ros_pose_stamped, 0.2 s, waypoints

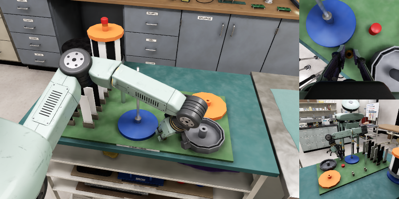R 611 -282 42, 36 34 -87, 68 -73 -1, 23. Base. Camera 43 -368 693, 73 19 -65, 27 -96 3
pose: {position: {x: 0.6110, y: -0.2816, z: 0.0419}, orientation: {x: -0.899, y: -0.355, z: -0.238, w: 0.097}}
gripper: {position: 0.0232}
base: {forward: 0.0000, left: 0.0000, turn_left: 0.000}

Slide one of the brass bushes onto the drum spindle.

pose: {position: {x: 0.6128, y: -0.2758, z: 0.0719}, orientation: {x: -0.909, y: -0.323, z: -0.247, w: 0.090}}
gripper: {position: 0.0004}
